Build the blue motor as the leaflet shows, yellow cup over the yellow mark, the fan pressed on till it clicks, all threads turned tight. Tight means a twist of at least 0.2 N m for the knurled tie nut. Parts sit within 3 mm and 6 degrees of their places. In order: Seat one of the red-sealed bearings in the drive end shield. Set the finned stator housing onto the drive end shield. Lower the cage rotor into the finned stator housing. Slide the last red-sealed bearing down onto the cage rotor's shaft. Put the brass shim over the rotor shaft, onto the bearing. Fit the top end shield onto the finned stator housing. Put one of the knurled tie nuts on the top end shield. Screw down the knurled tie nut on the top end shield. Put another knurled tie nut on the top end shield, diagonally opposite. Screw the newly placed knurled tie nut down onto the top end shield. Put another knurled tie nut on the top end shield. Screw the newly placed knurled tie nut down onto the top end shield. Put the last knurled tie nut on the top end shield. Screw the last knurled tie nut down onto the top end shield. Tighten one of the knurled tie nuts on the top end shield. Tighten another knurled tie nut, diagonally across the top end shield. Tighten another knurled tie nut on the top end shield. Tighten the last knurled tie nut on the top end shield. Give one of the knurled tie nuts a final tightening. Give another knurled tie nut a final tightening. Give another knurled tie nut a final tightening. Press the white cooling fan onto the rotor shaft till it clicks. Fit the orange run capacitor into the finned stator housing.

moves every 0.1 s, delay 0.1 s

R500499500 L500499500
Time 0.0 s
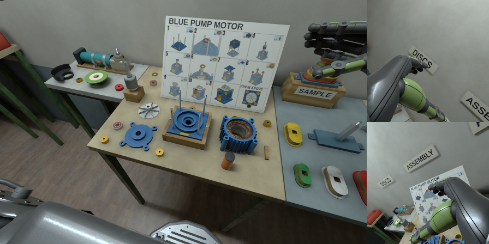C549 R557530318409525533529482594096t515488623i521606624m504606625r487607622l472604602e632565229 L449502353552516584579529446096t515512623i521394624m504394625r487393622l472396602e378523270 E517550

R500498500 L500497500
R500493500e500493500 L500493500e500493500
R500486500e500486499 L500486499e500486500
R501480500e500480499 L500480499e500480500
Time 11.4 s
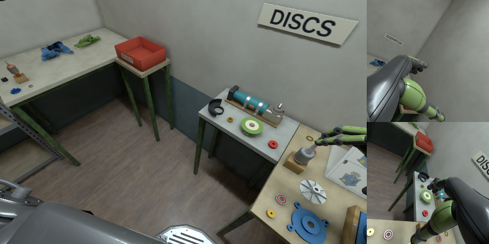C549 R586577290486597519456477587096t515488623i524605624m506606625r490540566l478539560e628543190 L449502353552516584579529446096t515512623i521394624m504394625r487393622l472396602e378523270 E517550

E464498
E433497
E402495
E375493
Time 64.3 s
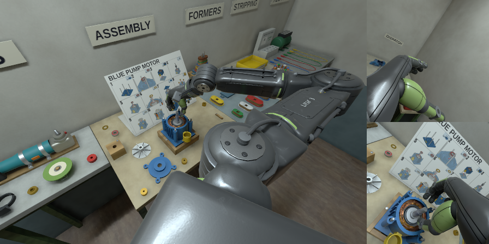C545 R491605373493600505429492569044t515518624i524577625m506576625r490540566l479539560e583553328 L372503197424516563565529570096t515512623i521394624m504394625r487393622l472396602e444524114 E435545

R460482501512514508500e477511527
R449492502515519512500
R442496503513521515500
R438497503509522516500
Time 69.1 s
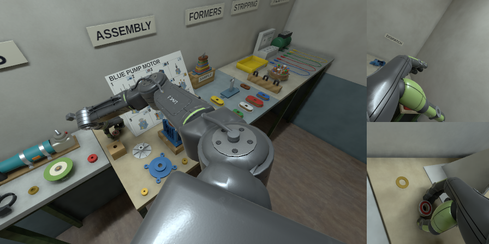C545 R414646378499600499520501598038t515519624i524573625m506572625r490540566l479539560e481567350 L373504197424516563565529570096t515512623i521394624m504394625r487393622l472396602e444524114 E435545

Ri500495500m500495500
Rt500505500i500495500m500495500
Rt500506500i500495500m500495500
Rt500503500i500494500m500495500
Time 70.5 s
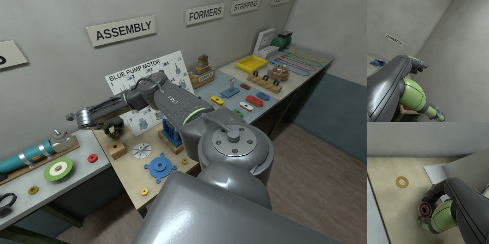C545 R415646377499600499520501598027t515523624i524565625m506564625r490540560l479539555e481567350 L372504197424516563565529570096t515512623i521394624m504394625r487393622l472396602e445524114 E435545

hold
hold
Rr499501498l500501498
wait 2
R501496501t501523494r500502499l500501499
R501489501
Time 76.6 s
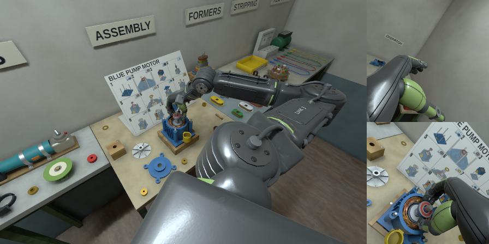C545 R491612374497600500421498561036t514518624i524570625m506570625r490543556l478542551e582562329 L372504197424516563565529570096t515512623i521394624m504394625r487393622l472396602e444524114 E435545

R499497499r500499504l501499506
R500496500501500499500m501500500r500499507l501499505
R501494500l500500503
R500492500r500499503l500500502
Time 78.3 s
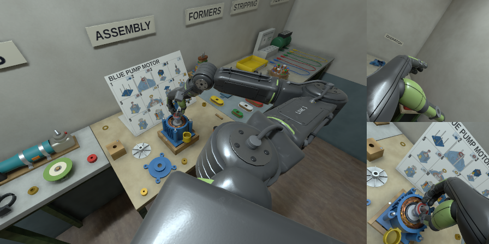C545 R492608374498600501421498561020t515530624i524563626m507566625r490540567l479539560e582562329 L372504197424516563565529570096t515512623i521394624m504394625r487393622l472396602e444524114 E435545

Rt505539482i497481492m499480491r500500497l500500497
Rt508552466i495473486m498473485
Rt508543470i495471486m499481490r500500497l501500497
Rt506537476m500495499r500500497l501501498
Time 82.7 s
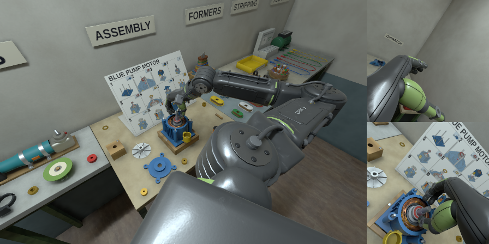C545 R491610374496600502421496561032t515524624i524570625m506570625r490540566l479539559e582562329 L372504197424516563565529570096t515512623i521394624m504394625r487393622l472396602e444524114 E435545

Rt500500501
Rt500496502i500505502m500496498
Rt499485502i497517502m499484487
Rt500474500i494528500m499475469
Rt500470498i493528497m500478460
Rt501477497i494519496m501490468
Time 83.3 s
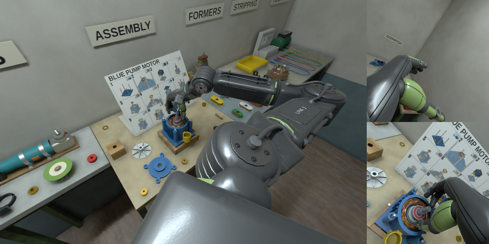C545 R491610374496600502421496561045t514510626i521587627m505554611r490540566l479539559e582562329 L372504197424516563565529570096t515512623i521394624m504394625r487393622l472396602e444524114 E435545

Rm501498480
Rm500500491
Rm500500495
hold
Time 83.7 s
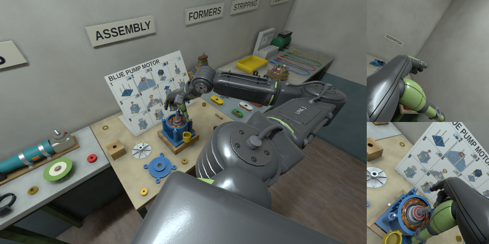C545 R491610374496600502421496561072t515488623i515606623m506544576r490540566l479539559e582562329 L372504197424516563565529570096t515512623i521394624m504394625r487393622l472396602e444524114 E435545

hold
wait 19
R497494500t500509501i500484501
R493489499t500512501i500481497
R481490496500502500500t500514501i500483494
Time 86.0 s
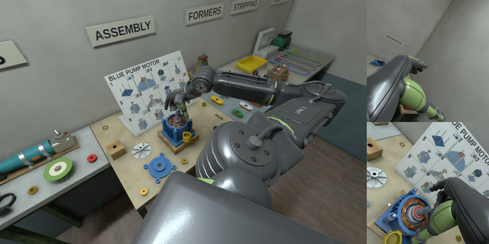C545 R491610374496600502421496562069t515489623i515602624m506544574r490540566l479539559e582562329 L372504197424516563565529570096t515512623i521394624m504394625r487393622l472396602e444524114 E435545

R467495492499504500500t500511497i501486484
R454506487499506500500t500511490i501489486
R446516484500507500500t500513483i500496492
R442520483500507499500i500498497
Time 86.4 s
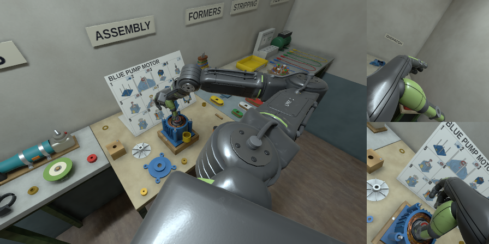C545 R478608371497600501425497566039t516507621i516578610m506544574r490540566l479539559e573560340 L372504197424516563565529570096t515512623i521394624m504394625r487393622l472396602e444524114 E435545

R442520483500508500500t500508495i500495499
R443520483500508500500t500512503i502484495m500500498r500500498l500500498
R444520482500507500500t500503498i500499500m500499500r500500501l500500501
R443520482500507500500t501510494i501493497m500500499r500500499l500500499e421490518
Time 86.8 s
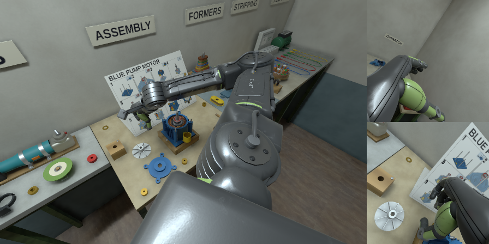C545 R453618363498600501432498574023t516519610i517571607m506544574r490540565l479539559e545553357 L372504197424517563565529570096t515512623i521394624m504394625r487393622l472396602e444524114 E435545

R443519483500508501500t501496496i499508502m500500501r500500501l500500501e421493509
R446518491500507501500t500496499e429498501
R451518502499505500500e443503496
R457516520e456505494
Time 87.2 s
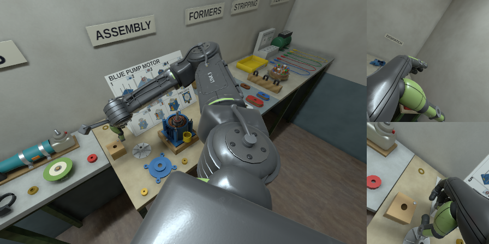C545 R427627357499600500441499581023t516520607i517574607m506544574r491540566l479539559e506551360 L372504197424517563565529570096t515512623i521394624m504394625r487393622l472396602e445524114 E435545

R463514536500501500500e465506493
R465513546
R467513550
R469513548
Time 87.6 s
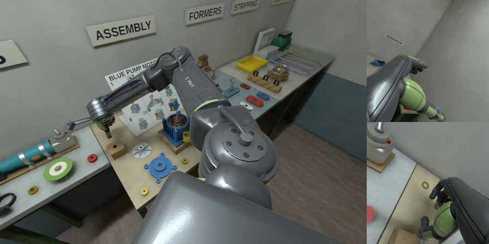C545 R411634370499600499443500582025t516519607i517575608m506544574r491540566l479539560e495553358 L373504197424517563565529570096t515512623i521394624m504394625r487393622l472396602e445524114 E435545

R473513543501500501500
R481511531
R490508519
R497503509
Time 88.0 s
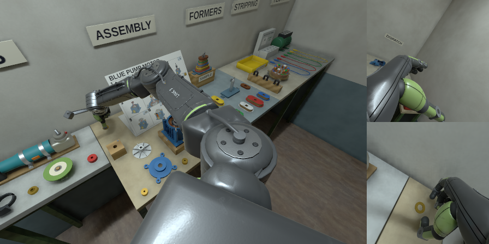C545 R399640387499600499443500582025t516519607i517575608m506544574r490540566l479539560e483561351 L373504197424517563565529570096t515512623i521394624m504394625r487393622l472396602e445524114 E435545

hold
hold
hold
hold
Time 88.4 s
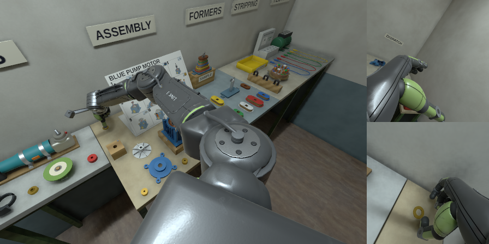C545 R398641389498600500443499582025t516519607i517575608m506544574r490540566l479539560e481562350 L373504197424516563565529570096t515512623i521394624m504394625r487393622l472396602e445524114 E435545

hold
hold
R502498499
hold
hold
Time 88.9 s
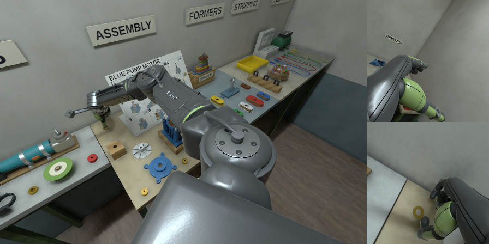C545 R398641389498600500443499582025t516519607i517575608m506544574r490540566l479539560e481562351 L373504197424517563565529570096t515512623i521394624m504394625r487393622l472396602e445524114 E435545

hold
R501502499
R501507498
R502513498e495505496
R502516499
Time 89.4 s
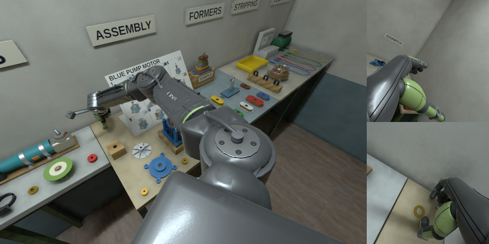C545 R398642389498600500443499582025t516519607i517575608m506544574r490540566l479539560e481563350 L373504197424517563565529570096t515512623i521394624m504394625r487393622l472396602e445524114 E435545

R502515499
R501513499
R501507499
R501503499
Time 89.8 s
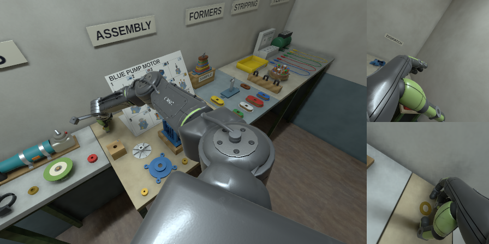C545 R398649389498600500443499582025t516519607i517575608m506544574r490540566l479539560e479567348 L373504197424517563565529570096t515512623i521394624m504394625r487393622l472396602e445524114 E435545

hold
R501499500
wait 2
Rt501505500i500495500
hold
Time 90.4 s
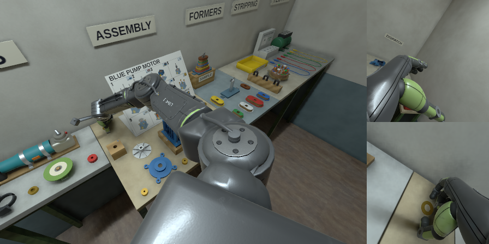C545 R398650389498600500443499582025t516519607i517575607m506544574r490540566l479539560e479567348 L373504197424517563565529570096t515512623i521394624m504394625r487393622l472396602e445524114 E435545

hold
Ri500495500
hold
Rt500502500i500495501
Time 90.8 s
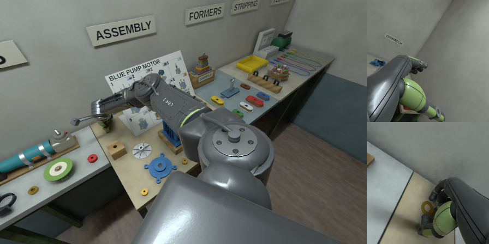C545 R398650389498600500443499582018t517524607i517569607m506544574r490540566l479539560e479567348 L373504197424517563565529570096t515512623i521394624m504394625r487393622l472396602e445524114 E435545

Rt500503500i500495500
Rt500504500i500495500
Rt500501500i500499500
Rt500501499i500497499m500500499l500500499
Rt500503498i501496498m500500497r500500497l501500497
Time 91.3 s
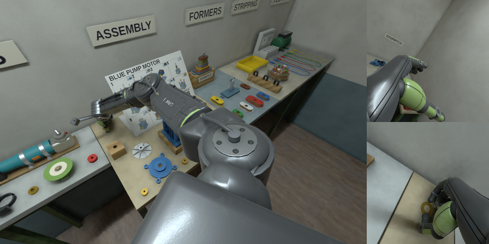C545 R398650389498600500443499582014t517525607i517565608m506544573r491540566l478539559e479567348 L373504197424517563565529570096t515512623i521394624m504394625r487393622l472396602e445524114 E435545

hold
Rt500504498i501494498m500500497
Rm500500497r500500497l500500498
Rm500500497l500500498
Rm500500497r500500497l500500498
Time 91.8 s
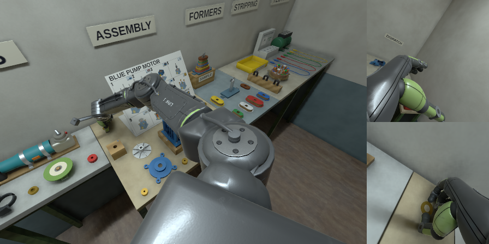C545 R398650389498600500443499582013t517526607i518565608m506544570r491540562l479539556e479567348 L373504197424516563565529570096t515512623i521394624m504394625r487393622l472396602e445524114 E435545

Rm500500497r499501497l500501498
R501499500
R501498500m500501498l500501498
R501495500
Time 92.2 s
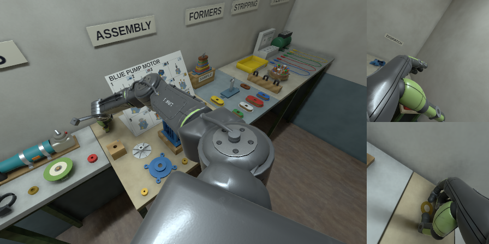C545 R398650389498600500443499582013t517526607i517565608m506544566r490540559l479540554e479567348 L373504197424517563565529570096t515512623i521394624m504394625r487393622l472396602e445524114 E435545

R502492499m500501499r500501499l500501499
R506488493
R512484484
R520480473
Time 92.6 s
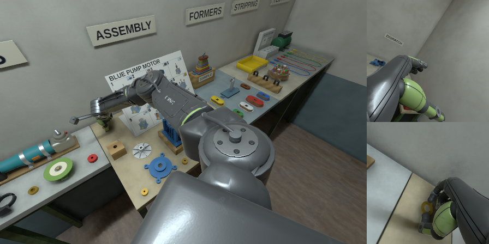C545 R400647387498600500443499582014t517526607i517566609m506545565r490541558l478541552e483563351 L373504197424517563565529570096t515512623i521394624m504394625r487393622l472396602e445524114 E435545

R527478462e531477516
R531476456e532478514
R532476453e531483511
R533475456e529487509
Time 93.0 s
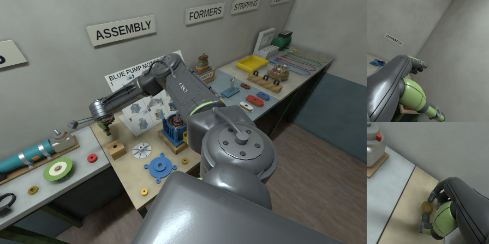C545 R410638373498600501443498582014t517526607i517566609m506545565r490541558l478541552e493555357 L373504197424516563565529570096t515512623i521394624m504394625r487393622l472396602e445524114 E435545

R534476461e529489507
R539477472499499499500e534490506 Le500499500
R544478488499498500500e545492505
R550479502499498499500
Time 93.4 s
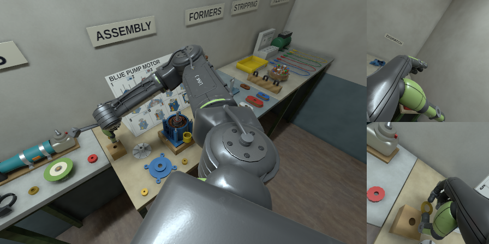C545 R427627356498600501442498582014t517526607i517566609m506545565r490541558l478541552e513550361 L372504197425517563565529570096t515512623i521394624m504394625r487393622l472396602e445525114 E435545

R555479510499497499500
R556479515
R556479516500497500500
R554479515500497499500
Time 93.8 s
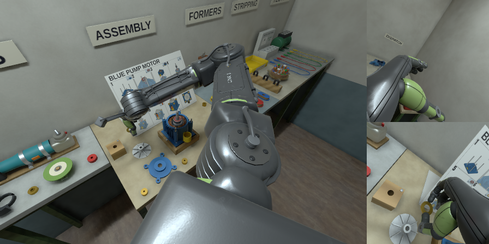C545 R447619360498600500440499580014t517526607i517566609m506545565r490541558l478541552e535551360 L372504197425516564565529570096t515512623i521394624m504394625r487393622l472396602e444524114 E435545

R554479515500497499500
R555479516500497499500e562520462
R555480515500497500500e555522457
R551483514500497500500e543518459
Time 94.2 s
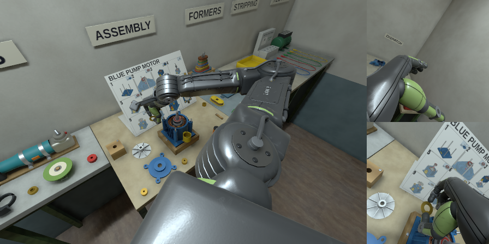C545 R471610368498600501436498577014t517526607i517566609m506545565r490541558l478541552e565558347 L372504197425516563565529570096t515512623i521394624m504394625r487393622l472396602e444524114 E435545

R545489513500497499500e534510464
R533497510e522506474
R519503506
R507505503
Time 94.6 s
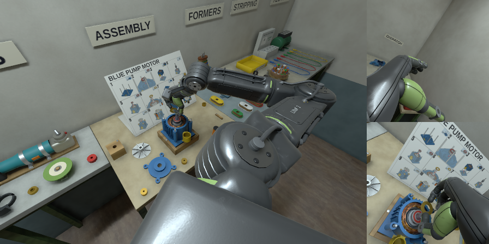C545 R490606373498600501433498574014t517526607i517566609m506545565r490541558l478541552e580564331 L372504197424516563565529570096t515512623i521394624m504394625r487393622l472396602e444524114 E435545

R502503501
hold
hold
hold
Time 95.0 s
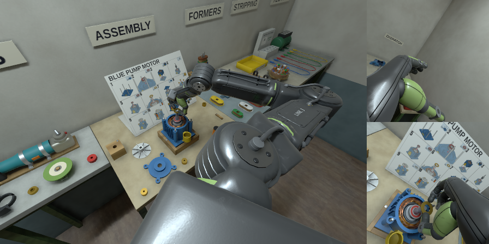C545 R492607374498600501433498574014t517526607i517566609m506545565r490541558l478541552e581564330 L372504197424516563565529570096t515512623i521394624m504394625r487393622l472396602e444524114 E435545

hold
hold
R498500500
R497500500
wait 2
